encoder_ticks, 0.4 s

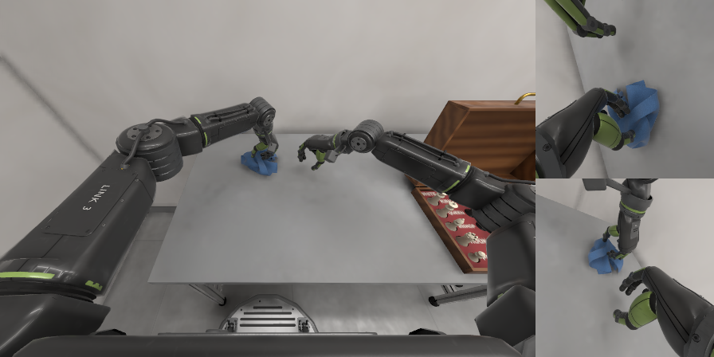R joints 71 48 -74 97 72 -47 8, 566 -148 85, 12 10 -99, 75 64 15, 37, tips 15 21 124, 24 73 125, 6 73 125, -10 40 66, -21 39 59. L joints 88 3 -98 50 79 -66 -23, 634 34 58, 14 54 -83, -42 79 44, 31, tips 15 -24 124, 24 -70 125, 6 -70 125, -10 -40 66, -22 -39 59. Torso joints 343. Base. Head 0 49. Camera 102 -2 529, 66 0 -75, 0 -100 0
2858,2597,1203,3148,2866,1512,2137,37,15,21,124,24,73,125,6,73,125,-10,40,66,-21,39,59,3053,2081,932,2612,2948,1299,1786,31,15,-24,124,24,-70,125,6,-70,125,-10,-40,66,-22,-39,59,343,0,0,2048,2047,2602

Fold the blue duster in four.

2857,2597,1203,3148,2866,1512,2137,37,15,21,124,24,74,125,6,74,125,-10,40,66,-21,39,59,3055,2088,933,2622,2948,1296,1787,31,15,-24,124,24,-70,125,6,-70,125,-10,-41,66,-22,-40,59,343,0,0,2048,2047,2602
